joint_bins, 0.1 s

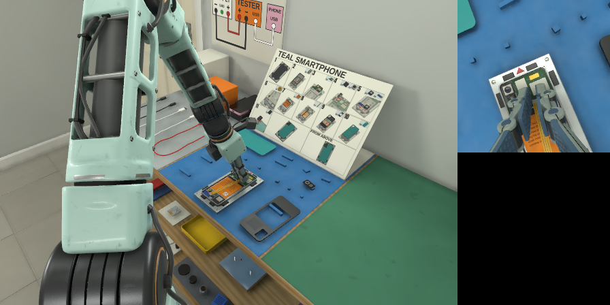R joints -18 41 -15 110 -22 16 -112, 571 -21 38, 29 -24 -93, -64 -77 0, 9. Torso joints 405. Base. Camera -120 -171 647, 77 21 -60, 26 -96 0

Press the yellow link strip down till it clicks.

129 128 129 128 127 127 127 13 128 128 128 128
